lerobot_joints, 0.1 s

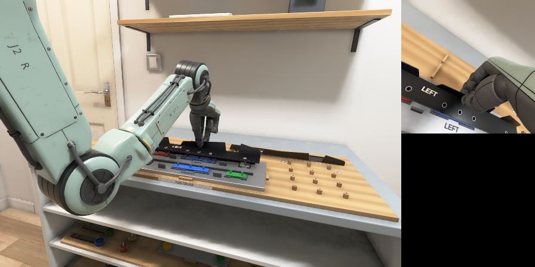R joints -21 12 113 9 -84 -9, 578 245 79, 5 7 -100, 84 53 8, 0, tips 19 49 148, 30 62 150, 9 64 150, -14 52 67. Torso joints 658. Base. Camera 157 -350 312, 55 79 -27, 82 -57 3
{"j1.pos": -20.5, "j2.pos": 11.7, "j3.pos": 113.5, "j4.pos": 9.3, "j5.pos": -84.5, "j6.pos": -8.7, "grip.pos": 0, "thumb_x.pos": 18.8, "thumb_y.pos": 48.5, "thumb_z.pos": 147.9, "index_x.pos": 29.9, "index_y.pos": 62.2, "index_z.pos": 149.9, "middle_x.pos": 8.9, "middle_y.pos": 64.5, "middle_z.pos": 149.6, "ring_x.pos": -13.6, "ring_y.pos": 52.0, "ring_z.pos": 67.1, "t1.pos": 658.1, "forward.pos": 0.0, "left.pos": 0.0, "turn_left.pos": 0.0}

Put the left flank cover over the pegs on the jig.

{"j1.pos": -20.2, "j2.pos": 10.6, "j3.pos": 114.0, "j4.pos": 10.1, "j5.pos": -82.8, "j6.pos": -9.5, "grip.pos": 0, "thumb_x.pos": 25.6, "thumb_y.pos": 76.7, "thumb_z.pos": 135.6, "index_x.pos": 26.2, "index_y.pos": 45.0, "index_z.pos": 141.8, "middle_x.pos": 6.7, "middle_y.pos": 49.3, "middle_z.pos": 141.1, "ring_x.pos": -13.6, "ring_y.pos": 52.0, "ring_z.pos": 67.0, "t1.pos": 658.1, "forward.pos": 0.0, "left.pos": 0.0, "turn_left.pos": 0.0}
